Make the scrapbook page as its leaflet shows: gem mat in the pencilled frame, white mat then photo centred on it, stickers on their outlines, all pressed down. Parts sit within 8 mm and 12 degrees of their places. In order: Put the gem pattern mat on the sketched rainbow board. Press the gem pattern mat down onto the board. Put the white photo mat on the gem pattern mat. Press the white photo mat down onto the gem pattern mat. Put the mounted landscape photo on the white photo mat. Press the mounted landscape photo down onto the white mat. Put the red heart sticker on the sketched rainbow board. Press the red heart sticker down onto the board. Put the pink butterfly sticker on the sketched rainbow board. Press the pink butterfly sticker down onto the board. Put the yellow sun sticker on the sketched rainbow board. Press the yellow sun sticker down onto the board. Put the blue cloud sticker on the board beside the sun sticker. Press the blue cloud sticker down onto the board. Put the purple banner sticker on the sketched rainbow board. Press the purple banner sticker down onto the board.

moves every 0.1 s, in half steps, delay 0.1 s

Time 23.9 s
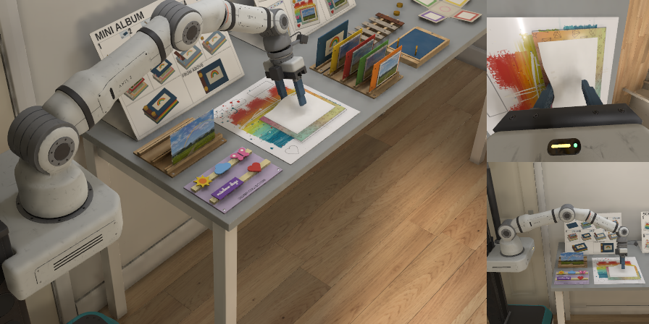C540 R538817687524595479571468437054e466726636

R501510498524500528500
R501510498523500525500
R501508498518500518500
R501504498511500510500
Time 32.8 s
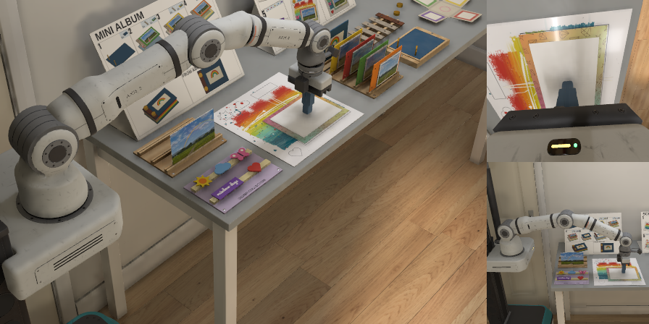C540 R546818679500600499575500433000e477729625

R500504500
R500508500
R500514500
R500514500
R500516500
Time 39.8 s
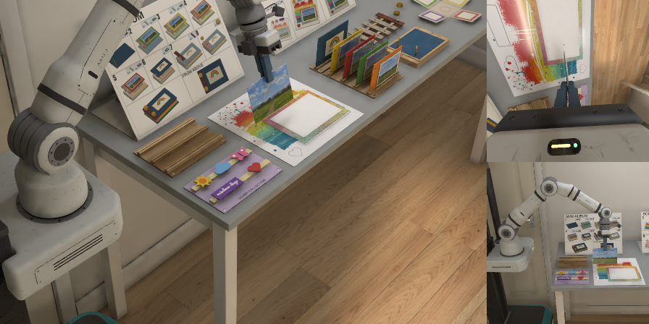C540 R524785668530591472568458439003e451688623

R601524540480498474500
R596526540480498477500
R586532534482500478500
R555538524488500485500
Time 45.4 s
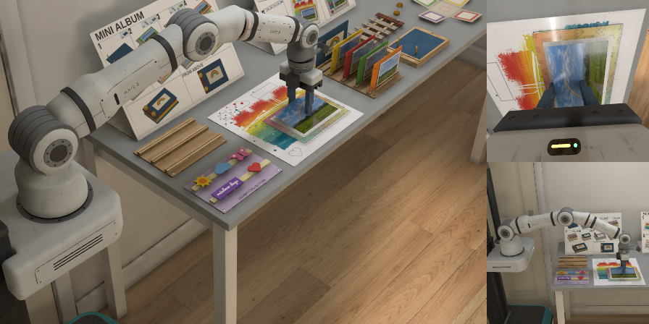C540 R542818684502600498575498434047e474727627

R501508498510500512500
R500514500
R497516501
hold
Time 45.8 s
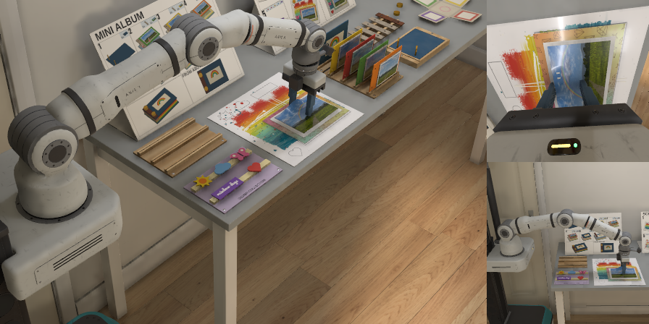C540 R542819683498600503575504434047e476729626

R498506499
R497496501
R494494504
R490494506
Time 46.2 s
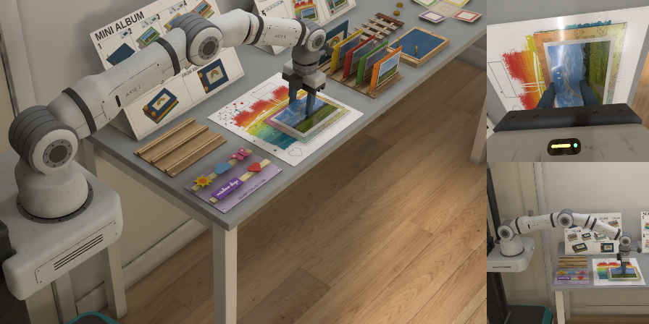C540 R541818684497600502575504434047e475728626

R493500505
R499504502
R500508500
R500510500
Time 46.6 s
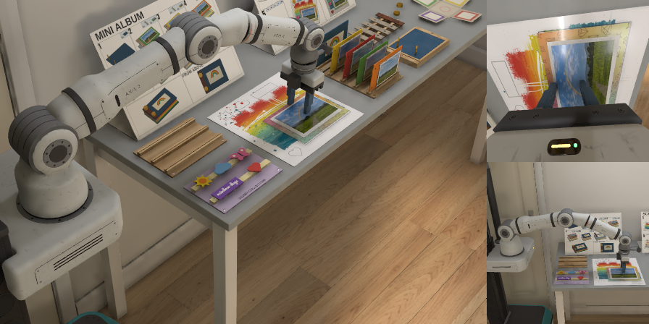C540 R541818684497600503575504434047e475728626

R498514499
R498520499
hold
hold
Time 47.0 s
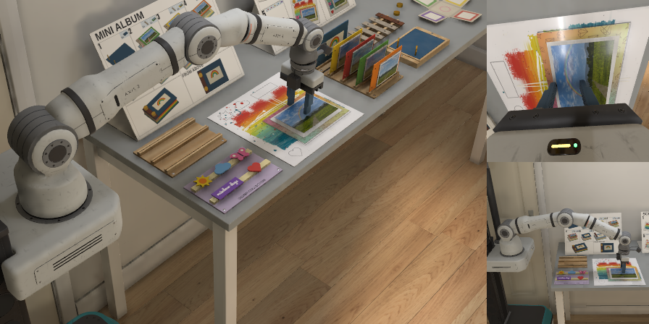C540 R541819684498600503575503434046e475728627

hold
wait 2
R498508499
R498494499
R496478496
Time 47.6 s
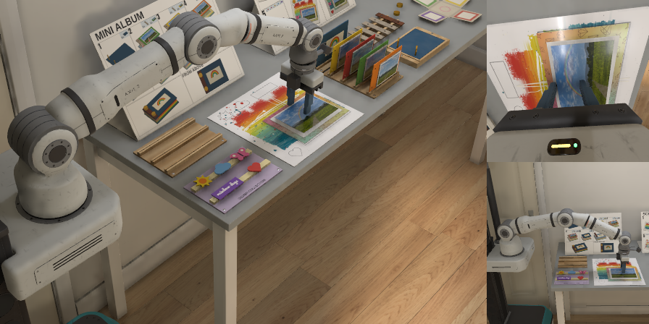C540 R541819684498600502575503434047e475728627

R492464485
R479468453
R465482424500500500500
R456486406498500499500
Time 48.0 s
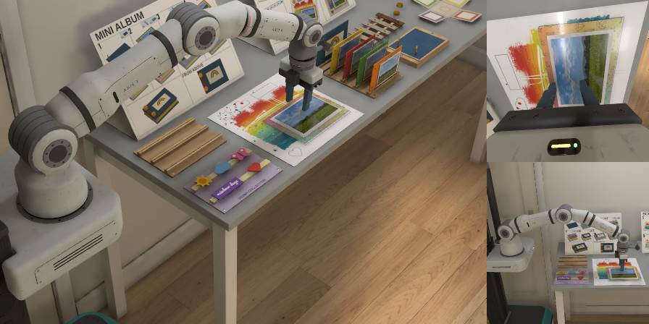C540 R537813678497600503575504434047e472712621

R454488400
R454490400498500499500
R454492400
R453492402498500499500
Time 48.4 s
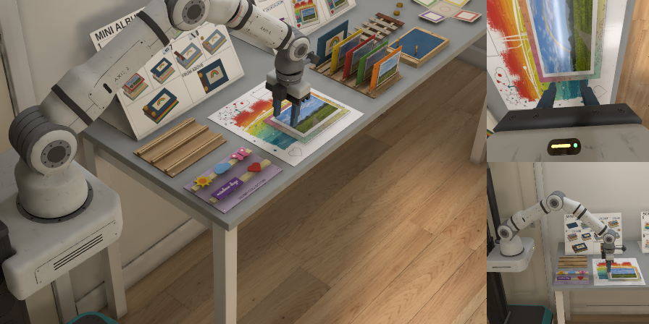C540 R528811656498600502575503434047e467693611

R455492403
R455492403496500498500
R455492403
R457496409
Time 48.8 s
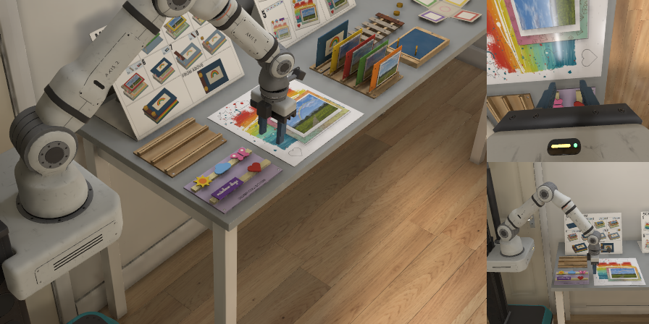C540 R518809635500600501575501433047e462681600

R462502420
R475514447
R489522474498500499500
R497522492
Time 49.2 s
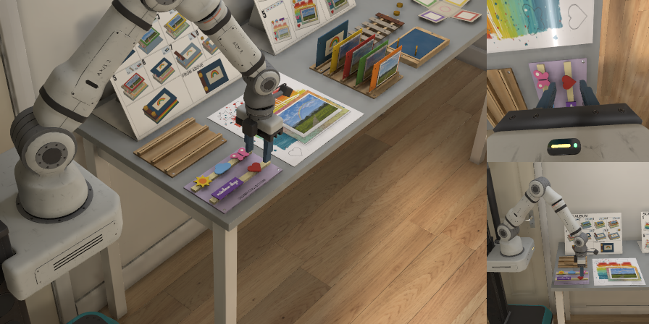C540 R511811621500600501575501434047e461678595

R499514497
hold
hold
hold
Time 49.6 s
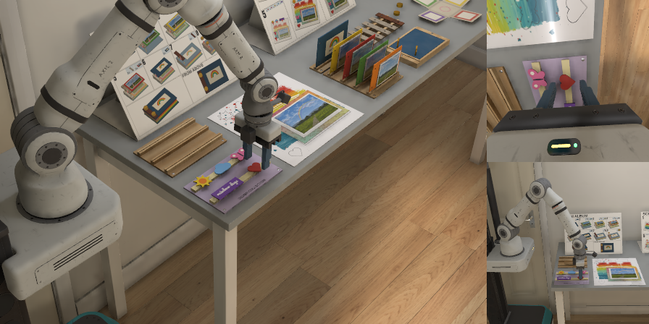C540 R511813620500600500575500433047e462679595

hold
R502512501
R501524503
R501528503
R501524503
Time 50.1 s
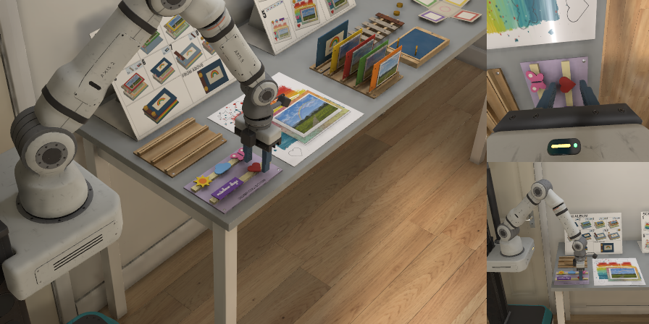C540 R511817621500600500575500433047e464681596

R500514500
R500506500
hold
R500498500500500500476
hold
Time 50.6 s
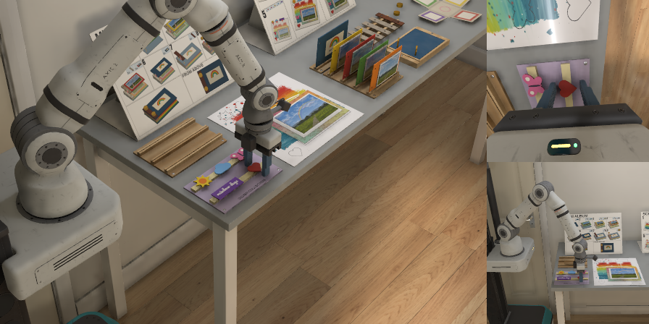C540 R511819621500600500575500433047e465682597

hold
hold
hold
hold
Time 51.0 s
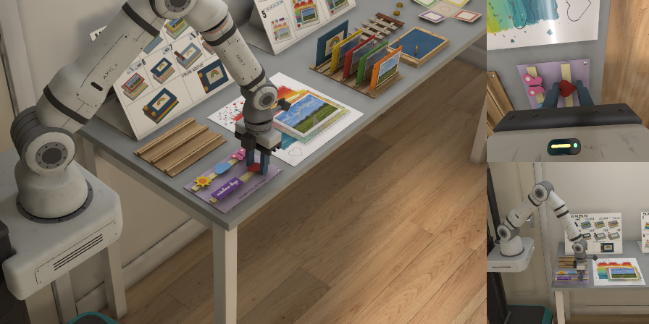C540 R511819621500600500575500433033e465682597

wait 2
R500484500
R505466503
R528460521
R555466541
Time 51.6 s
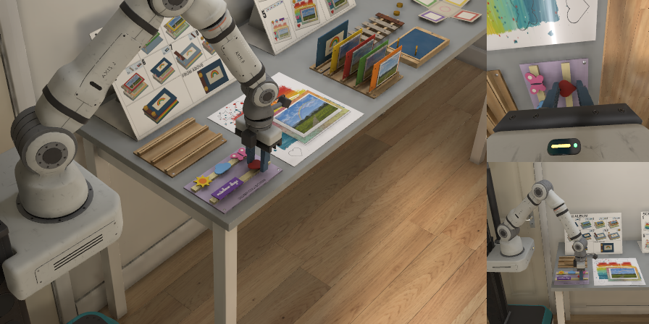C540 R513814621500600500575500433033e463680596

R577482557
R584496560
R582506559
R574512553
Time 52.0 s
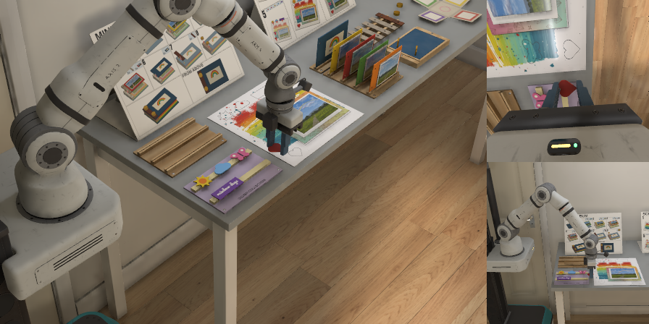C540 R529811633500600500575500434033e470690602

R550524534
R523532516
R506528505
R501518503
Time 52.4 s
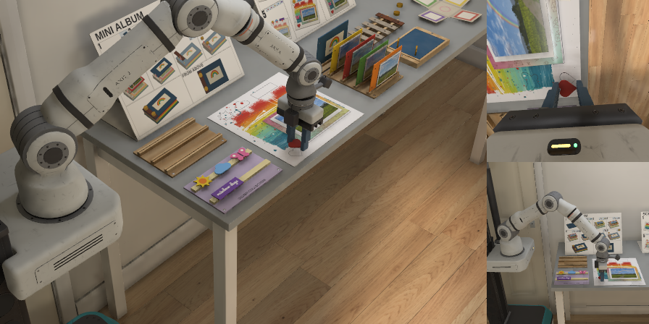C540 R538817640500600500575500433033e475699605

R500508500
hold
hold
R500506500
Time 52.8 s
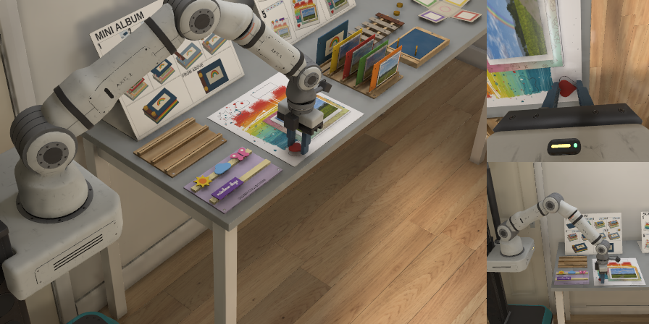C540 R538818640500600500575500434033e475699605

R502512501
R501514503
R501512503500500500510
R500508500500500500509
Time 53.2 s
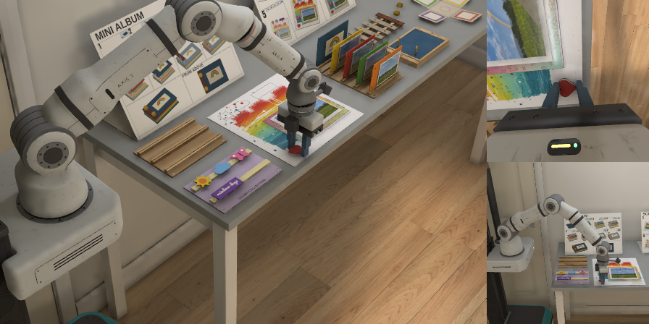C540 R538821640500600500575500433033e476701606

hold
R500504500
R499500502
R499488502
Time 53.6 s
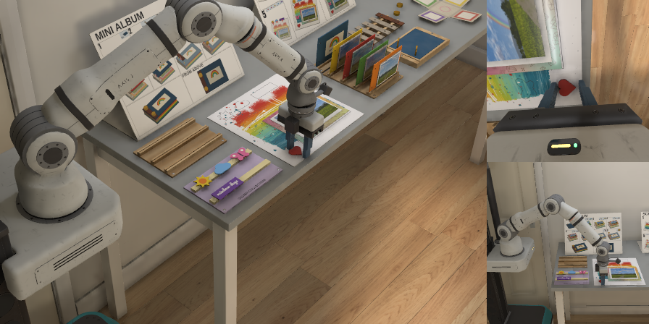C540 R538821640500600500575500433042e476701606

R498476499500500500460
R496478498500500500460
R498488499500500500467
R500498500
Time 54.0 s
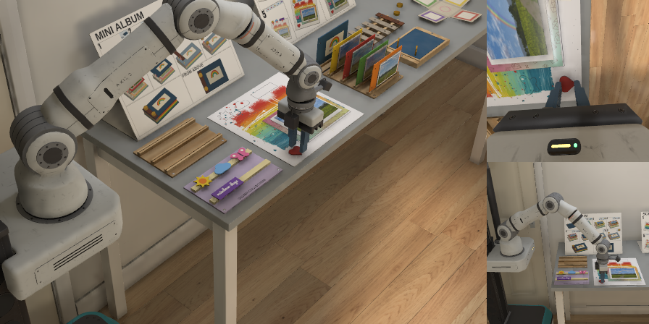C540 R538818640500600500575500433016e475699605

R500504500
R501510498
R500512500
R500512500
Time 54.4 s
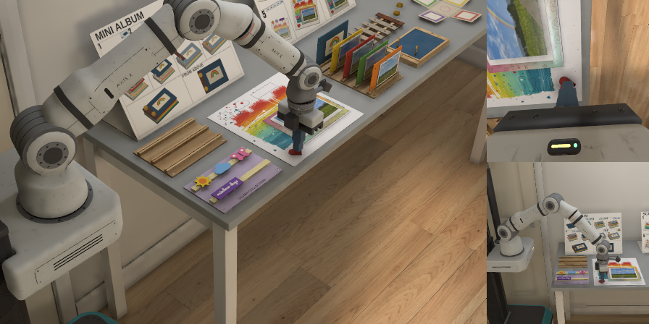C540 R538819640500600500575500433000e475700606

R500512500
R500512500
R500516500
hold
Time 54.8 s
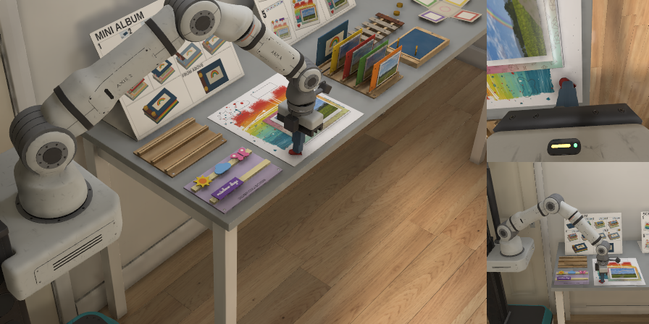C540 R538820640500600500575500433000e476700606

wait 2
R500506500
R500494500
R498478499
R492464498500500500511
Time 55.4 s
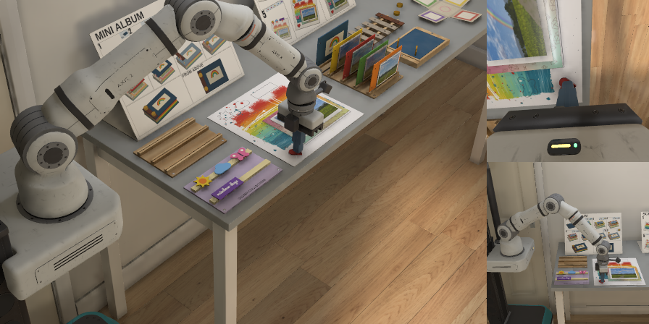C540 R538818640500600500575500434000e475699605

R465462494
R438468489500500500524
R418474485
R410482483500500500527
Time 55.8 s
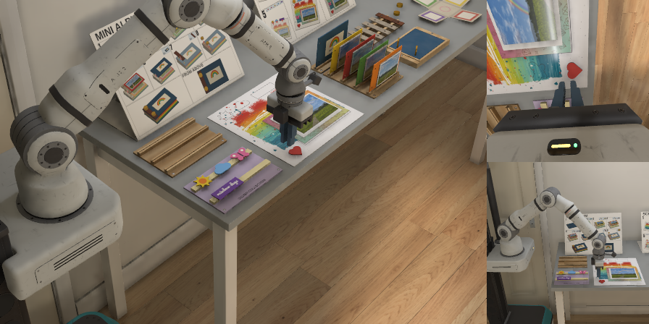C540 R526811638500600500575500433019e467688604

R410486483
R410488483500500500518
R418494485
R432504488
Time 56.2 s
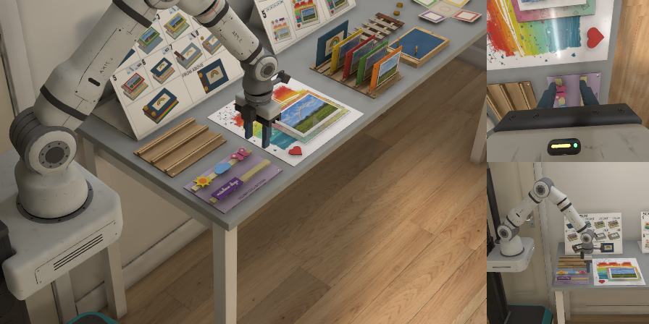C540 R507809635501600500575500434046e457678602

R459514493
R479520496
R492518498
R497512501499500502503
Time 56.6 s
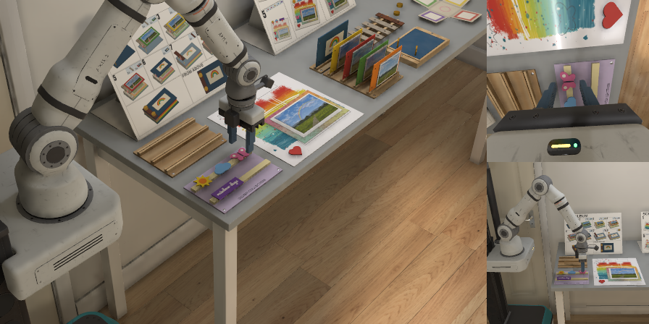C540 R501812634500600500575500434046e456677602

hold
hold
hold
R501500498
hold
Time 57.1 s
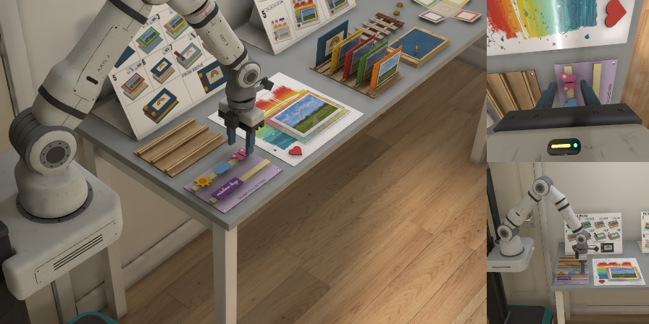C540 R501813634500600500575500434049e456678603

R500500500
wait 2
R500512500
R503524499
R503528499
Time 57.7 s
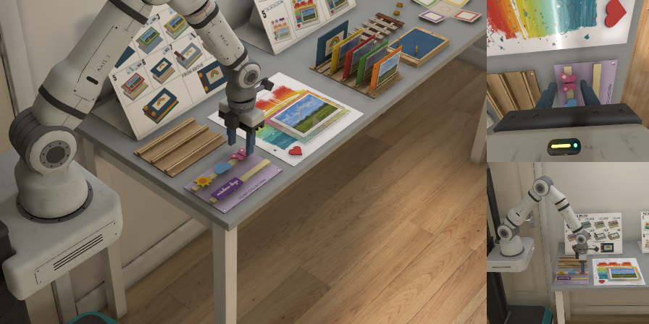C540 R501815634500600500575500434049e458679604

R502524501
R500514500
hold
hold
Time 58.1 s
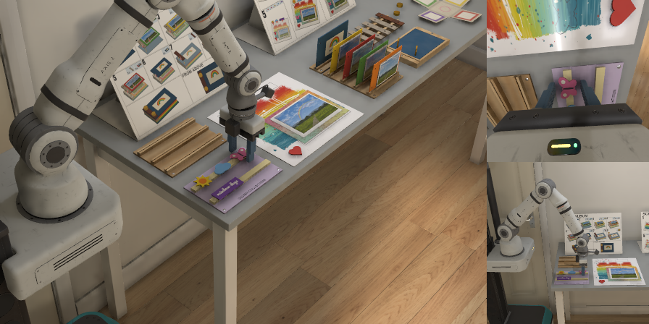C540 R502819634500600500575500433049e460682605

R500500500500500500473
R500500500
hold
hold
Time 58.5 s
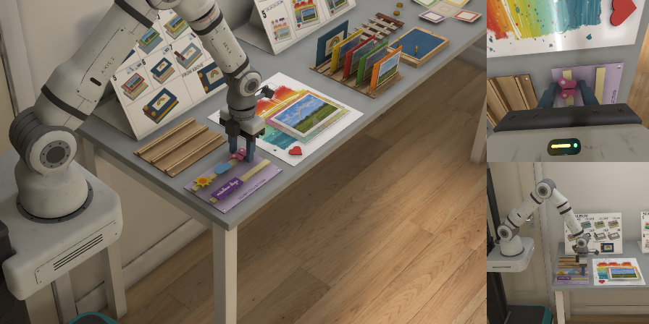C540 R502819634500600500575500433037e460682605

hold
hold
hold
hold
R500484500
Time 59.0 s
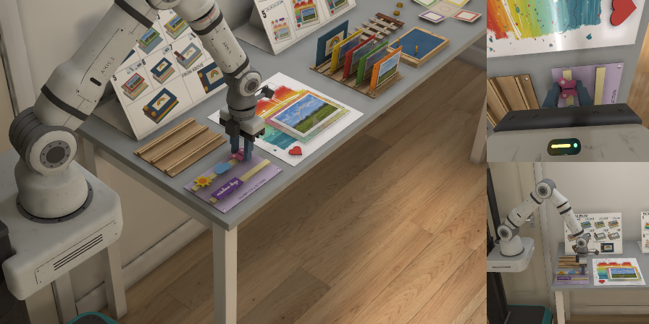C540 R502819634500600500575500433033e460682605

R503468504
R522460522
R546464546
R562482563
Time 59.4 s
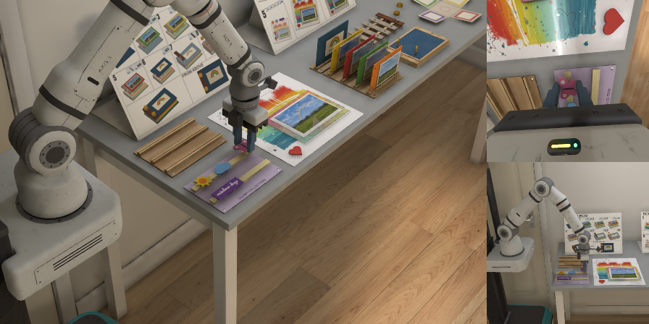C540 R507812639500600500575500434033e458680605

R569496568
R568508566
R561514558
R539524538
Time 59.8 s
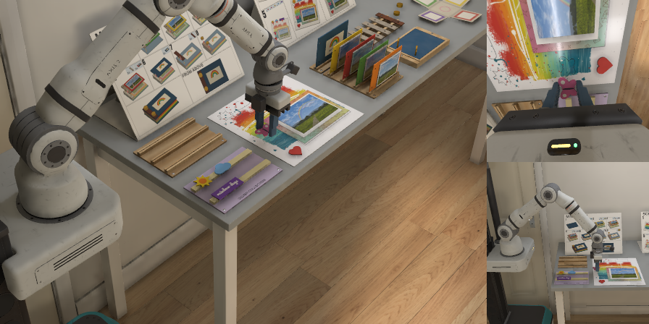C540 R521813653499600499575500434033e465691612

R516530517
R504526504
R500516500
hold
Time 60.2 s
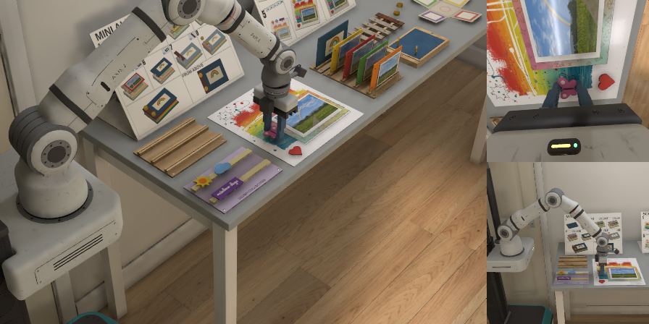C540 R523818655500600500575500434033e467696614

R498502499
hold
R500500500
R500500500
R500506500
R500512500
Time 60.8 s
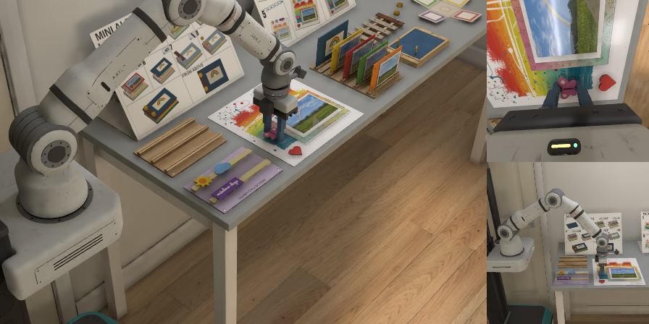C540 R523818655500600500575500434033e468696614

R502514501
R503512499501500498510
hold
hold
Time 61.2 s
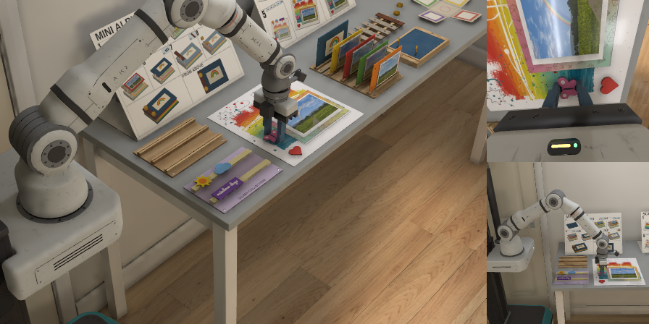C540 R523821655500600500575500434034e468698614

hold
R497500501
R497488501
R498476499500500500460
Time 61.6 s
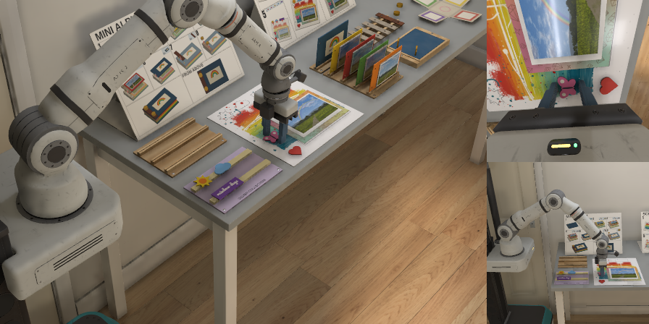C540 R523821655500600500575500433043e468697614

R500476500500500500460
R498488499500500500460
R500498500500500500466
R500504500
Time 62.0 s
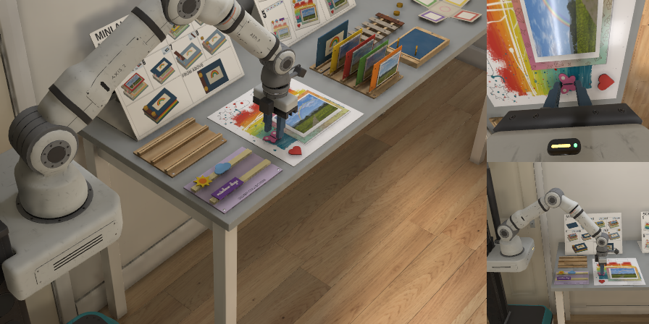C540 R523817655500600500575500434020e467695613

R500508500
R500512500
R500514500
R500514500
